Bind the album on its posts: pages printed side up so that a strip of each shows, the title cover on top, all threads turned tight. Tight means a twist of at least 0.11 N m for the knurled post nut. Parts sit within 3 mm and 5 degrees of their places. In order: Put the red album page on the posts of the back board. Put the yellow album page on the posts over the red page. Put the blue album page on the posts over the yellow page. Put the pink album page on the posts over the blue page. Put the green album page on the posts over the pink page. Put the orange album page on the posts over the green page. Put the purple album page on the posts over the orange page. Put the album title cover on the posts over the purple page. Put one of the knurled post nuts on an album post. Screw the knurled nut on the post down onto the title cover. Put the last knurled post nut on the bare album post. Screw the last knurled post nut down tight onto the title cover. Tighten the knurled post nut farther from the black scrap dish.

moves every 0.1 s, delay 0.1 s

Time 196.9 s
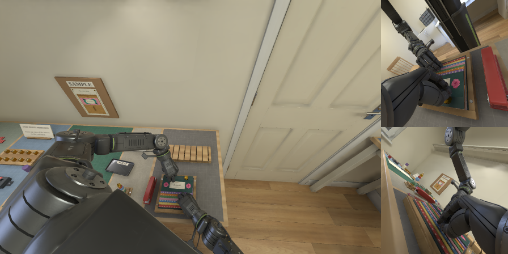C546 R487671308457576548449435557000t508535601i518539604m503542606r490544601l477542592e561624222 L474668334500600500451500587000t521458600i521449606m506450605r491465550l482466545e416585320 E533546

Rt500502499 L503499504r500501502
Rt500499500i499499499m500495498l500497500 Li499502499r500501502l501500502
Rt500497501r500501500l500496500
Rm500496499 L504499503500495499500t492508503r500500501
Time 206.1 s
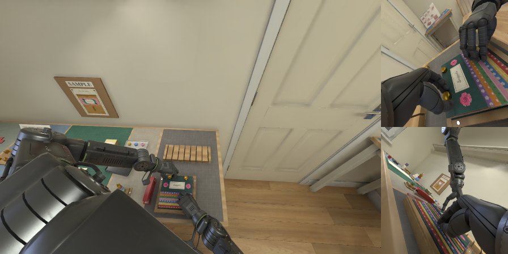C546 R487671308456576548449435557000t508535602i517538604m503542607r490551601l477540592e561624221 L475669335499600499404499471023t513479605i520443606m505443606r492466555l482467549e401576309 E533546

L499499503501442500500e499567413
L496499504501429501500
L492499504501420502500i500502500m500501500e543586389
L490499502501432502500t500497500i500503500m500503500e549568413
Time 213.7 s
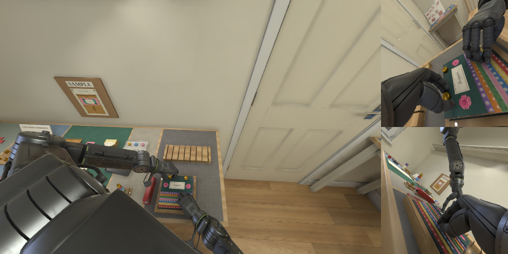C546 R487671308456576548449435557000t508535602i517538604m503542607r490551601l477540592e561624221 L475669334500600499407499464023t514479605i520443605m505442606r492466555l482467549e400577308 E533546

L498499503501431501500t499499500m500501500
L494498504502421501500
L492498503502428501500t498495500i500505500m500506500r500500501
L493499501501451501500t499497499i500502499m500502499
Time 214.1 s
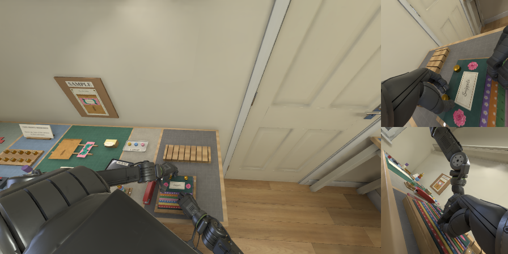C546 R487671308456576548449435557000t508535602i517538604m503542607r490551601l477540592e561624221 L477669335501600499445500416023t514478605i520443605m505443606r492466555l482467549e401596285 E533546

L496500500501483501500t500489497i499506499m500506498r500500499l500500499
L499501500500517501500t500498500i500501500m500501500r500501500l500500501
L501501500500542501500t501491498i499505500m500505499r500500499l500500499
L501501499500557501500t501483494i499508498m499508497r500500498l500499498
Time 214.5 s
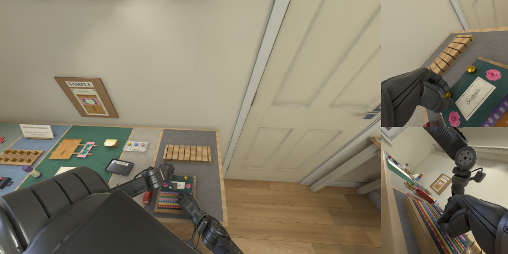C546 R487671308456576548449435556000t508535602i517538604m503542607r490551601l477540592e561624222 L474668336501600500476500403014t513474604i520448605m505447605r492466555l482467549e407606273 E533546

L501500499500562500500t502479491i499510496m499510495l501500498
L500500499499562500500t500483494i499506498m500508497r500500498l501499498
L499499500499558500500t499486495i500502499r500500498l501499498
L496498502500551500500t499488496r500500498l500500498e511447566
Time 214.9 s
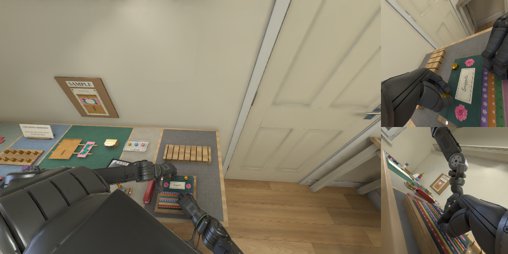C546 R487671308457576548449435557000t508535602i517538604m503542607r490551601l477540592e561624221 L476669335500600500424500435007t515471603i519455603m505448604r492466553l482467548e399588294 E533546

L493497506500542500500t499495499i500498501m500504499r500500498l500500498
L491497507501537500500t497508503i501496502m500498502r500500498l500500498
L493497507501532500500t496510504i501496502m500497502r500499499l500499499
L495498506501522499500r500499501l500500501
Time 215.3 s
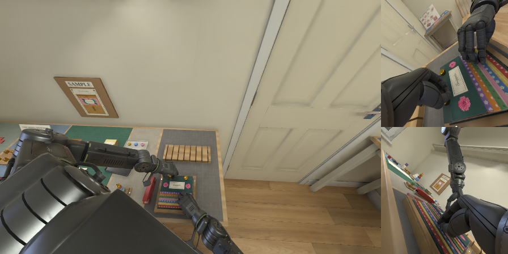C546 R486671308456576548449435556000t508535602i517539604m503542607r490551601l477540592e560624221 L475669334500600499402499481000t519461601i519451604m506451604r492466550l482466545e402575312 E533546

Li500499500r500500503l500501503
hold
L501499502500502500500
Lr500500502l500500502
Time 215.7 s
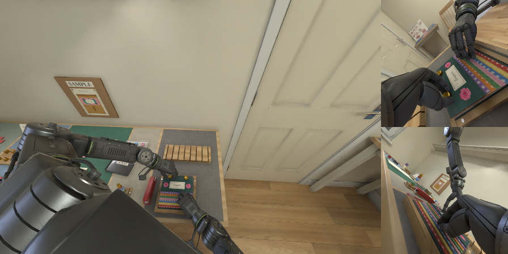C546 R487671308456576548449435557000t508535602i517538604m503542607r490551601l477540592e561624221 L475668335500600500400500500013t515474605i520449605m506447606r492466552l482467547e404574314 E533546

hold
hold
L500500500500490500500t499499499m500501499
L500500500500481500500t500499500m500501500r500500499l500500499
